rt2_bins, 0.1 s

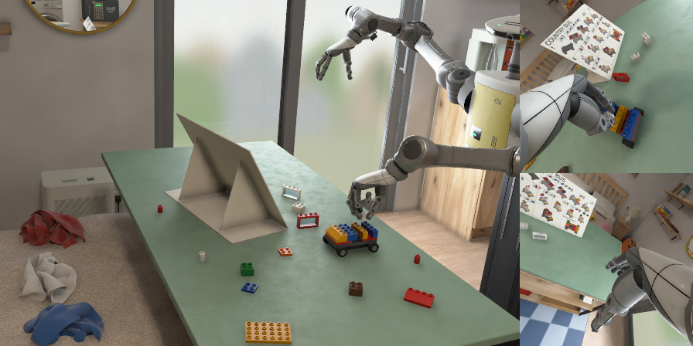R 496 -442 334, 0 0 -100, 100 0 0, 104, tips 9 -10 133, 25 112 135, 7 113 135, -11 113 131. L 647 279 103, 3 -1 -100, -85 52 -3, 6, tips 17 -39 134, 26 -60 135, 7 -62 135, -11 -46 60. Base. Camera 1294 1652 749, -23 -91 -34, -97 22 6

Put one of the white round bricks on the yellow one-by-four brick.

0 128 128 128 128 128 128 0 128 128 128 128 128 128 128 128 128 128 128 128 128 131 125 128 128 125 255 128 128 128 128 128 128 128 128 128 128 128 128 128 128 128
